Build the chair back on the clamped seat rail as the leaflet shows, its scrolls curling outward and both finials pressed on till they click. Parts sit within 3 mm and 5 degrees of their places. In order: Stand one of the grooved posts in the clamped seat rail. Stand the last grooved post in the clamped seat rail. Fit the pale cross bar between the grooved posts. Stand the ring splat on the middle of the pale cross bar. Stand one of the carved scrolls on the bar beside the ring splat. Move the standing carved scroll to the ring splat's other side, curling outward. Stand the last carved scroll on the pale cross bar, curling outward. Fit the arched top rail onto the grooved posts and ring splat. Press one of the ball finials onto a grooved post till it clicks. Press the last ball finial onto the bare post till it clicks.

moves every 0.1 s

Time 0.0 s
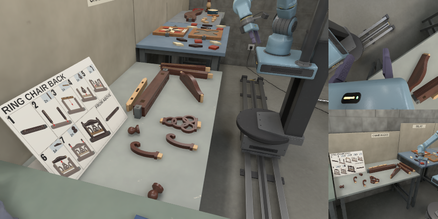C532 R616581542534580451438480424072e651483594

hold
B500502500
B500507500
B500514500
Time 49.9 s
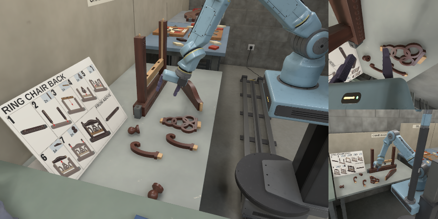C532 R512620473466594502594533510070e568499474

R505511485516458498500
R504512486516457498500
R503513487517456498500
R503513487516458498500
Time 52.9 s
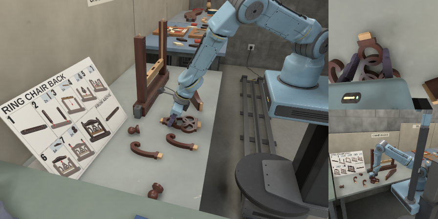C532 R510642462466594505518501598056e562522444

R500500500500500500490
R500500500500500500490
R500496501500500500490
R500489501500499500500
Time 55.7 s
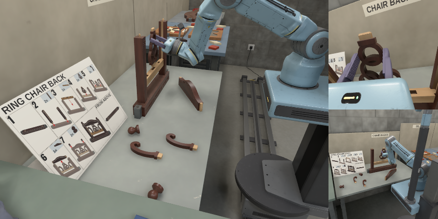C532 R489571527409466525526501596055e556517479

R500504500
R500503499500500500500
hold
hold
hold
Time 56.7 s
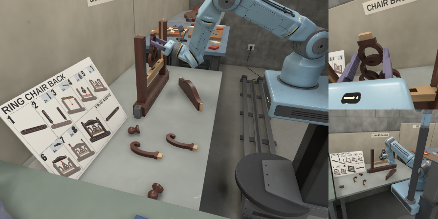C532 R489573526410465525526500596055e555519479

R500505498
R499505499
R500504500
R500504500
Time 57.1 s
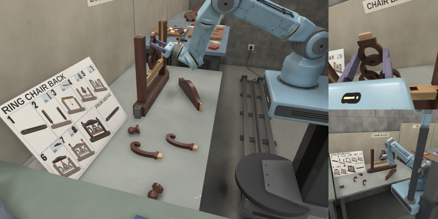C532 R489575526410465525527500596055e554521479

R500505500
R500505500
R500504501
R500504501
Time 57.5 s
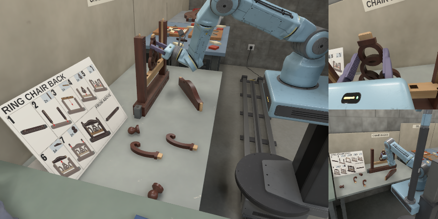C532 R489577526410465525526500596055e554523479

R500504500
R500505500
R500504500
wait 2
R500500500500500500500
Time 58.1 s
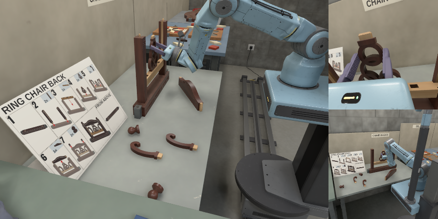C532 R489578526410464525526500596055e553524479

hold
hold
hold
R500500500500500500510
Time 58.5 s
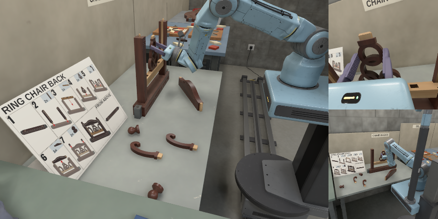C532 R489578526410464525526500596055e553524479

R500500500500500500508
hold
hold
R500501501
R501502502
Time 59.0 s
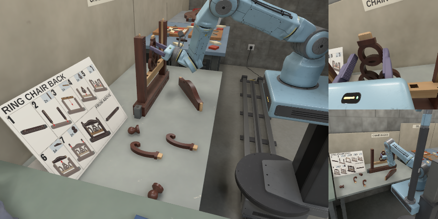C532 R489578526410464525526500596063e553524479

R504504501500500499500
R510507495499500497500
R515511486498499494500
R516515475496497488500
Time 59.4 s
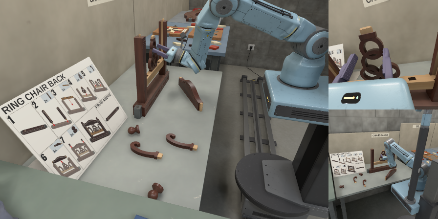C532 R492581524409467525526500596063e553524478

R513519466494495482500
R510519461492494478500
R507520460492494476500
R505519461492495476500
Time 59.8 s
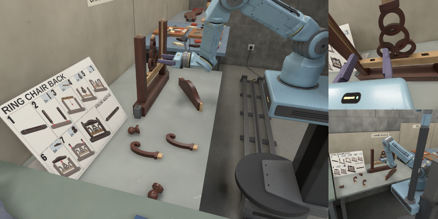C532 R498589508402500518518503598063e559515466

R504519460492495476500e520474478
R505519461492496476500e520475483
R505519460492496476500
R506520457492496477500
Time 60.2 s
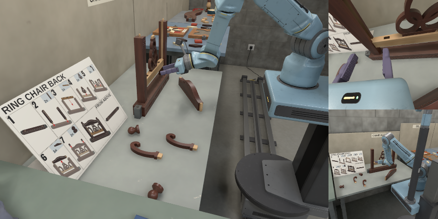C532 R500598490407536509513509599063e567505458

R507521455493497478500
R509521453493498478500
R510522451493499478500
R511522452494500480500
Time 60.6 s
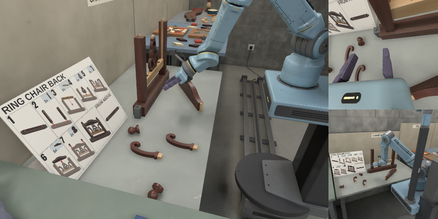C532 R504606472421562502513513598063e573500451

R513523450495500480500
R514522448495501480500
R514520450497503481500
R516520450498504481500
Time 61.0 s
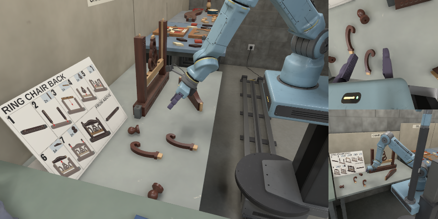C532 R510616448445584498519515597063e575501445

R517519451500505481500
R516519453501506480500
R515520455501506481500
R513520461502505484500e496522480
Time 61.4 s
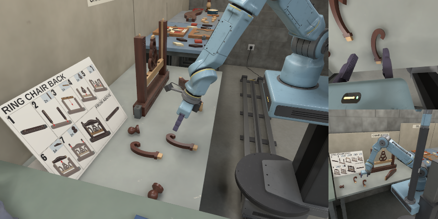C532 R517625428471596502530507595063e575507437

R510520469502504488500e496523480
R506519480501503492500e495521487
R502516491501502495500
R500510497
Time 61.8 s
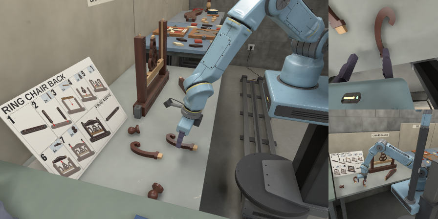C532 R520633418484599506535500594063e573516431

R499505499
hold
hold
hold
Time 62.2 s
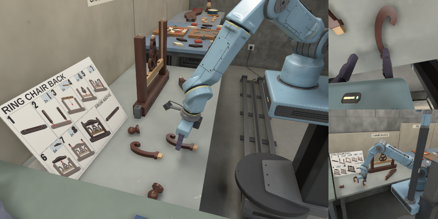C532 R520634418485599506535499594063e573517431

R499506502499500501471
R497513503
R496518503
R496519502
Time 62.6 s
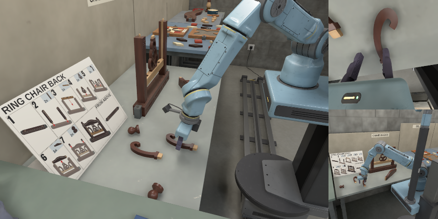C532 R519639419484599505535501594042e571521431

R497515500
R497510498
hold
hold
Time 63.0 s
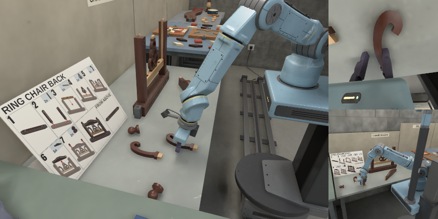C532 R518643419484599506535501594034e569525431

R500501500
hold
R500501500500500500466
hold
hold
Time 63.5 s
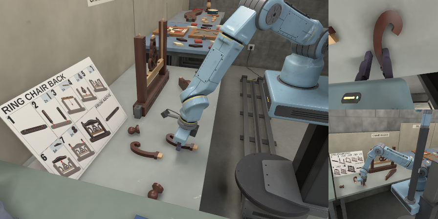C532 R518643419484599505535501594025e569525431

hold
hold
hold
R500499500
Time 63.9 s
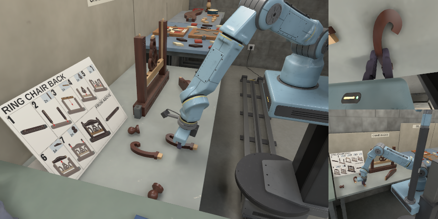C532 R518643419484599505535501594013e569525431

R500493502
R499484506500500502500
R497476516499499504500
R496471527499498506500
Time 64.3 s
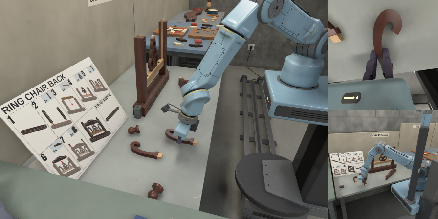C532 R517637422481598505534502594013e570519433

R494469539500497509500
R494471546500497512500
R493473552500497513500
R493475554500496513500
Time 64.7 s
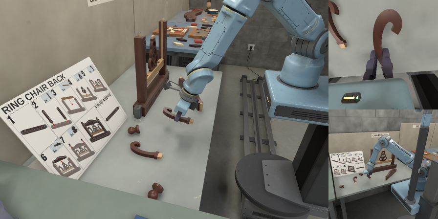C532 R515626438467594503530507595013e573506443

R495478554500496514500
R496480555501497514500e501483528
R497481556501498514500e499486530
R498482556502498514500e498490530
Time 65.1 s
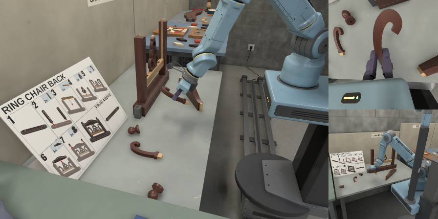C532 R512616465446584501523513597013e573498456

R500484553502497515500
R501485555502498515500
R501485556503499515500
R501485554504499515500
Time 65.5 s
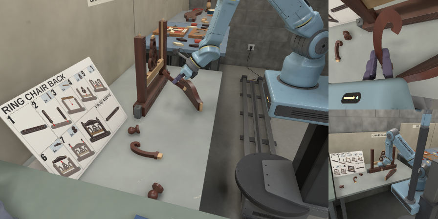C532 R512609488429570502517514598013e571496469

R500485553504500517500e492505534
R498484553504501518500e491508536
R494482552506502520500e490511535
R491481548507502520500
